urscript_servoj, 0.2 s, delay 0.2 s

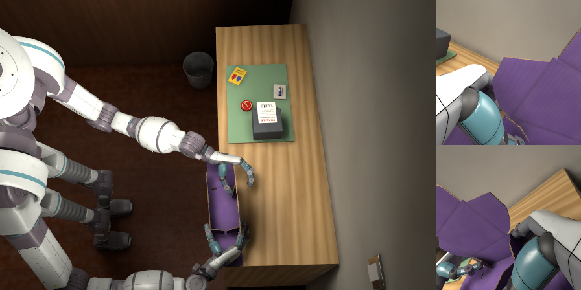R joints 26 30 -4 86 106 -53 3, 679 -231 840, -3 97 -22, 100 3 -4, 119, tips 23 -15 151, 31 127 155, 6 123 155. L joints 29 8 -25 100 13 -37 67, 739 -69 843, 33 -80 -51, -93 -35 -6, 63, tips 24 -14 153, 30 -98 155, 5 -98 154. Torso joints 504. Base. Camera 687 -597 2393, -2 42 -91, 100 -2 -3
servoj([0.4472, 0.5248, -0.0763, 1.4972, 1.8459, -0.9309, 0.0503]) # right
rq_move(0) # right
set_thumb([0.023, -0.015, 0.151]) # right
set_index([0.031, 0.127, 0.155]) # right
set_middle([0.006, 0.123, 0.155]) # right
servoj([0.5142, 0.1453, -0.4315, 1.7424, 0.2268, -0.6426, 1.1684]) # left
rq_move(119) # left
set_thumb([0.024, -0.014, 0.153]) # left
set_index([0.030, -0.098, 0.155]) # left
set_middle([0.005, -0.098, 0.154]) # left
set_torso([0.504])
set_base([0.000, 0.000, 0.0000])

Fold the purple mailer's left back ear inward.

servoj([0.4495, 0.5242, -0.0807, 1.4919, 1.8444, -0.9340, 0.0520]) # right
rq_move(32) # right
set_thumb([0.021, 0.002, 0.155]) # right
set_index([0.030, 0.118, 0.157]) # right
set_middle([0.005, 0.119, 0.155]) # right
servoj([0.5573, 0.3428, -0.4851, 1.8191, 0.4229, -0.7263, 1.0838]) # left
rq_move(128) # left
set_thumb([0.023, -0.018, 0.153]) # left
set_index([0.029, -0.097, 0.155]) # left
set_middle([0.005, -0.097, 0.154]) # left
